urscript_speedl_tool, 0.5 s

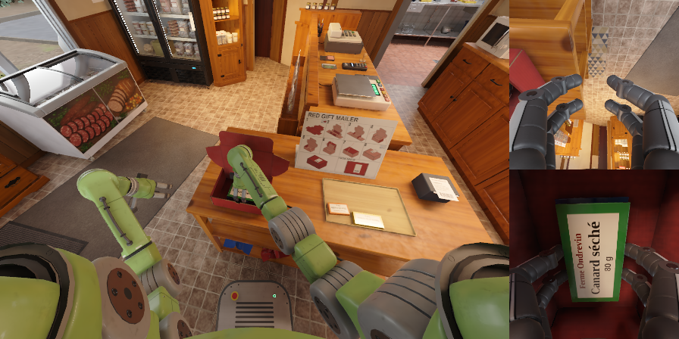R -54 712 422, -1 100 0, -22 0 -97, 70, tips 19 -43 146, 18 43 147, -18 43 147, -18 -43 146. L -379 602 368, 15 87 47, -97 5 23, 30, tips 18 23 147, 18 -23 147, -18 -23 147, -18 23 147. Base. Head 0 52. Camera 1602, 0 79 62, 100 0 0

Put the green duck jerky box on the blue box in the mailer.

speedl(in_tool([0.000, 0.000, 0.004, 0.00, 0.00, 0.00]), a=5) # right
rq_move(108) # right
set_thumb([0.000, -0.019, 0.001]) # right
set_index([0.000, 0.028, 0.002]) # right
set_middle([0.000, 0.029, 0.002]) # right
set_ring([0.000, -0.029, 0.002]) # right
speedl(in_tool([0.000, 0.000, 0.000, 0.00, 0.00, 0.00]), a=5) # left
rq_move(195) # left
set_thumb([0.000, 0.000, 0.000]) # left
set_index([0.000, 0.000, 0.000]) # left
set_middle([0.000, 0.000, 0.000]) # left
set_ring([0.000, 0.000, 0.000]) # left
set_base([0.000, 0.000, 0.000])
set_head([0.00, 0.00])
